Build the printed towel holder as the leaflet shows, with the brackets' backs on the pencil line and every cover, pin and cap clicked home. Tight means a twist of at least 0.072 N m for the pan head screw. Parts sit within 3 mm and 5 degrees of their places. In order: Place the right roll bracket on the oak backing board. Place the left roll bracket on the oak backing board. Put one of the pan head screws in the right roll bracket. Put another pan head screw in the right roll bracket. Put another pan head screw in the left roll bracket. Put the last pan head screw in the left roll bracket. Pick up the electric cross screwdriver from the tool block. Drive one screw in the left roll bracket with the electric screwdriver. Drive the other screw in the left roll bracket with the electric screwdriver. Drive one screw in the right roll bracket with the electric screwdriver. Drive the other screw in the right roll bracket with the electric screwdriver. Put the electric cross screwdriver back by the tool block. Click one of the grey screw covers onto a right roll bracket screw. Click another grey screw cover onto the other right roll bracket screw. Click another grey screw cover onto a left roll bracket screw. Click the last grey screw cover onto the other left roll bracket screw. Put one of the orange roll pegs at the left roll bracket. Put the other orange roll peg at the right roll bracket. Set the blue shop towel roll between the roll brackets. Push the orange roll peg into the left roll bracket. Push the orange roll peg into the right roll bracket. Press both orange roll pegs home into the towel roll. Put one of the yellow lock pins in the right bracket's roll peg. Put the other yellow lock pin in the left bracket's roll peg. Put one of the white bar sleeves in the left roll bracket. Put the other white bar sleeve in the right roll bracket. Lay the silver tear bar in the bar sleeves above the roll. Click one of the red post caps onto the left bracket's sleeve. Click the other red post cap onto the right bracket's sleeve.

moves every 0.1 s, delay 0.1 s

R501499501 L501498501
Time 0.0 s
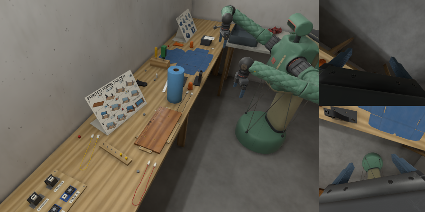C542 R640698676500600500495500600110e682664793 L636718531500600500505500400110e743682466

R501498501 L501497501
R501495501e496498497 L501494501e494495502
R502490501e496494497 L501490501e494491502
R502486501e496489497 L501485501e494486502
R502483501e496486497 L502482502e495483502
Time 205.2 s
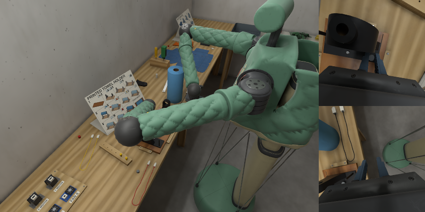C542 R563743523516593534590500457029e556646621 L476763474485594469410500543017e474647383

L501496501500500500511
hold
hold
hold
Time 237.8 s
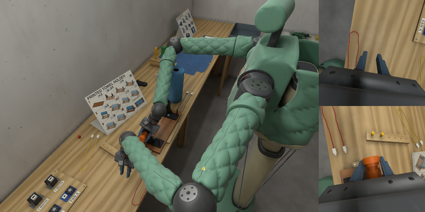C542 R473746452452583470416466541044e532653582 L454743390485594469410500544027e526640310

R505499507500500500518
hold
hold
hold
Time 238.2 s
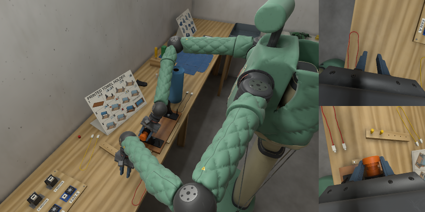C542 R474746454452583470415466541062e533653584 L454743390485594469410500544027e526640310

hold
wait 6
R507489504
R513479509
R517472517501500499500
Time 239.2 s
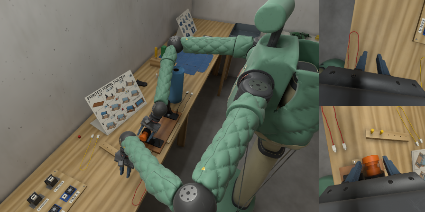C542 R476743455452583470416466541062e534650586 L454744390485594470410500544027e526640310

R519474524502500497500
R521484535504500494500
R523496542505500493500
R522505541504500493500
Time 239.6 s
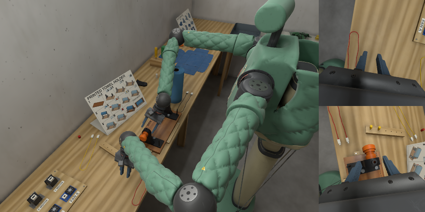C542 R483735467457586474414469540062e538640596 L454743390485594470410500544027e526640310

R519508533503500494500
R513506523503500496500
R509503515502500497500
R505501507
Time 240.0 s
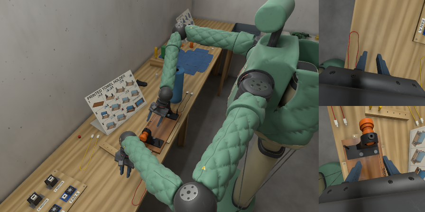C542 R490738479463590478412474539062e542637603 L454743390485594469410500544027e526640310

R502499503
hold
hold
hold
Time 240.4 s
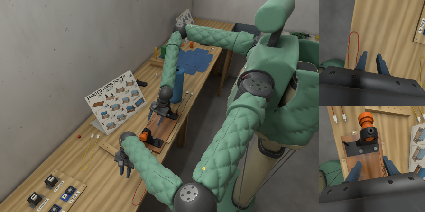C542 R490738480464591478411474539062e542637604 L454744390485594470410500544027e526640310

B500492500
B500478500
B500462501
B500450501
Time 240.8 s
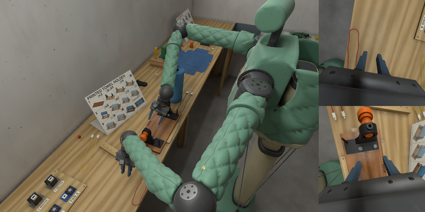C542 R493739487464591478411475539062e547637612 L457745397486594470410500544027e529640318

B501443502
B501441502
B501446501
B500455499
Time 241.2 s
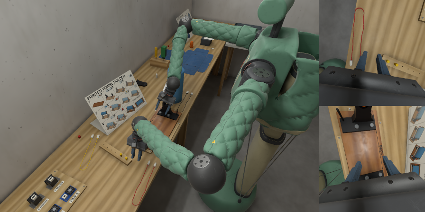C542 R505738510464590477411474539062e556637632 L469742419485594469410500543027e541640338

R497502493 B499471498
B499487499
hold
hold
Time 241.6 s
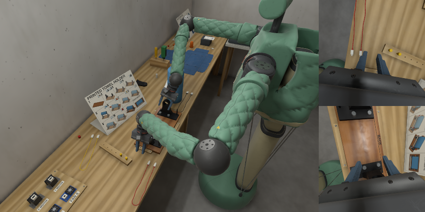C542 R508738515464591478411474539062e559637638 L472744425485594469410500543027e544640345

hold
hold
hold
hold
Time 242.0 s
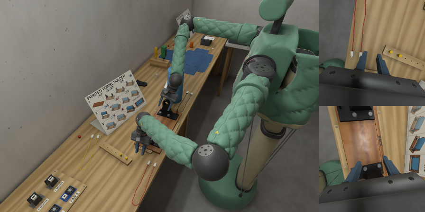C542 R508738515464591478411474539062e560637639 L472743425485594470410500543027e544640345

hold
hold
R508490500501505500500 L501499499
R516480504502510499500
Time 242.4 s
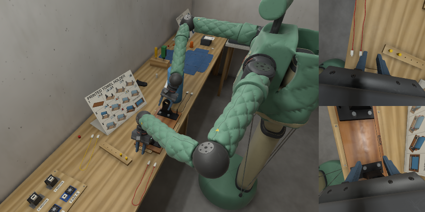C542 R509737515464591479412474541062e559637639 L472744425485594470410500543027e544640345

R523471508503514498500
R528468512504517497504
R531467516505518496500
R532468519505519496500
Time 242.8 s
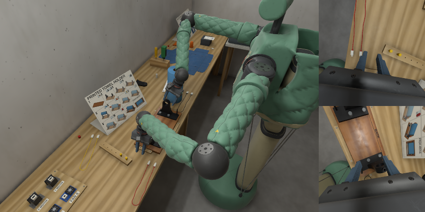C542 R519725520464593492423475558066e561628640 L472743425485594469410500543027e544640345

R532471522504519496500
R533473524504519496500
R532476528504519495500
R532478530503519495500
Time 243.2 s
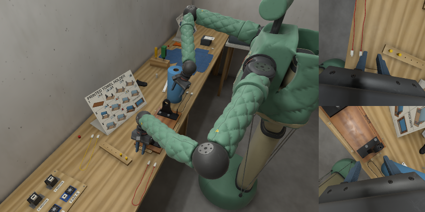C542 R532714529469595506440475576066e564620644 L472743425485594470410500543027e544640345

R533480533503519495500
R532483534502519495500
R531484536502519494500
R531485537502519494500e522490523
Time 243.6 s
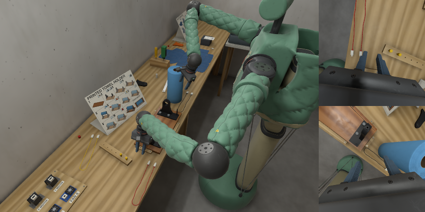C542 R545707544479596517461476589066e573615654 L472743425485594469410500543027e544640345

R530488537502519494500e524491525
R529489537501519494500e527495526
R529491538501519494500e530498529
R528491539500519494500e534500530
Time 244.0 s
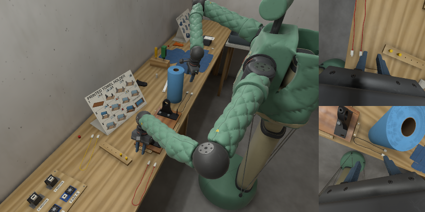C542 R556702559492597522485477596066e585612665 L472743425485594470410500543027e544640345

R528493540500519494500e537501531
R527494540500519494500e539502530
R527495540499519494500e543503530
R526495539499519495500
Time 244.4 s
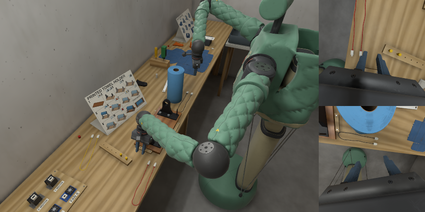C542 R567700575506598521510478597066e603612679 L472743426485594469410500543027e544640345

R526496540499519495500
R525497540498519495500
R525498540498519495500e555509526
R524498540498519495500e556508523
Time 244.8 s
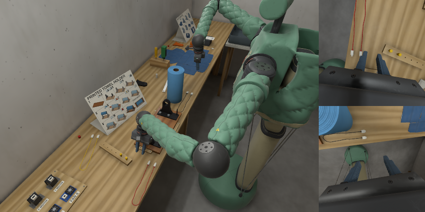C542 R577699592518597515534479592066e627615691 L472743425485594469410500543027e544640345

R523499540497519495500e558509520
R522500539497518495500e557511517
R521500539497518496500e558512514
R520501541496519496500e559514510
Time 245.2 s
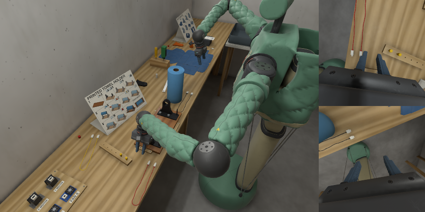C542 R586699608527596504556480580066e653619698 L472743425485594470410500543027e544640345

R520501541496519496500e561514509
R520502540496519497500e557515504
R519502541496519497500e557515502
R519503541496519497500e554515499
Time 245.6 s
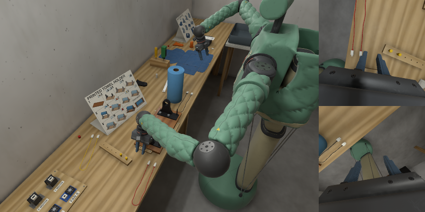C542 R594700625531594490575482563066e680626701 L472743425485594469410500543027e544641345

R518503541496519498500e550515496
R517504540495519498500e546514494
R515505540495518498500
R515505540495518499500
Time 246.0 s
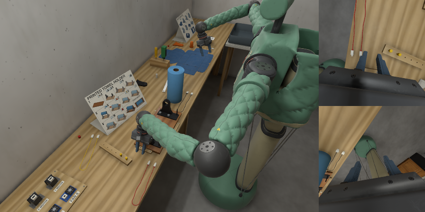C542 R601702642529592474589483541066e703632698 L472743425485594469410500543027e544641345

R514505540495518499500
R514505539495518500500
R513506540495518500500
R513506541495519500500
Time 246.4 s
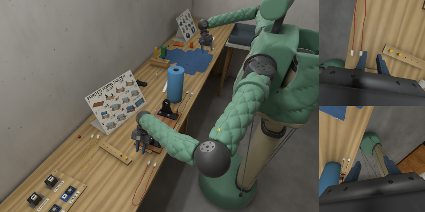C542 R606705659521589460597485517066e720638693 L472743426485594469410500543027e544641345

R511507541495519500500
R511507540495519501500
R511508541496519501500
R510508541496519502500
